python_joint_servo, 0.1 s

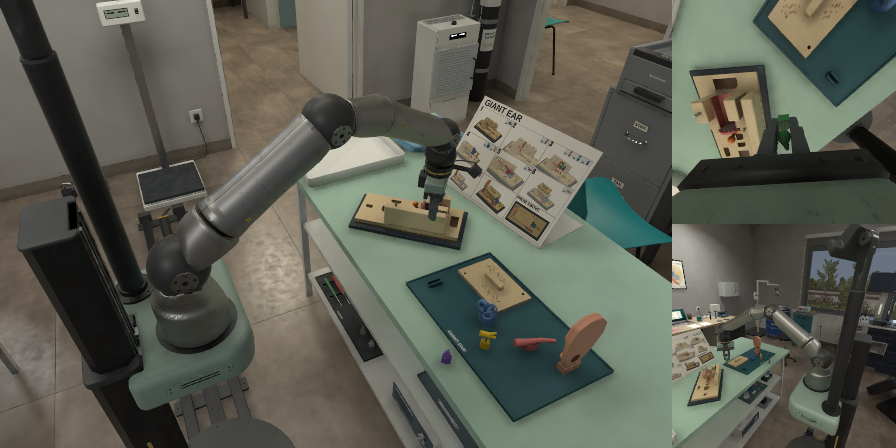R joints 0 50 14 70 -12 61 58, 677 88 150, 0 0 -100, -68 -73 0, 16. Torso joints 571. Base. Camera 48 -720 920, 31 71 -63, 91 -42 -2
arm.servo_j([-0.006, 0.876, 0.238, 1.230, -0.213, 1.064, 1.015])
arm.gripper.move(0.016)
torso.move(0.571)
base.move(0.000, 0.000, 0.000)

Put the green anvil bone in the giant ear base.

arm.servo_j([-0.109, 0.927, 0.229, 1.118, -0.206, 1.121, 1.091])
arm.gripper.move(0.000)
